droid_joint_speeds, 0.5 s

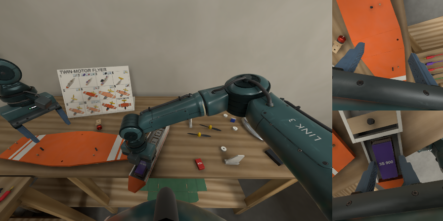R joints 95 -4 -108 95 93 -73 -64, 344 92 52, 1 -2 -100, -31 -95 2, 42. L joints 110 79 -99 108 97 -99 89, 392 403 195, 0 0 -100, -87 50 -1, 85. Torso joints 375. Base. Head 0 38. Camera 116 0 496, 79 0 -62, 0 -100 0

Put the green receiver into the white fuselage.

[0.26, 0.57, 0.05, 0.48, 0.15, -0.07, 0.70, 0.61, 0.00, 0.00, 0.00, 0.00, 0.00, -0.01, 0.00, 0.23, -0.003, 0.000, 0.000, 0.000, 0.00, 0.00]
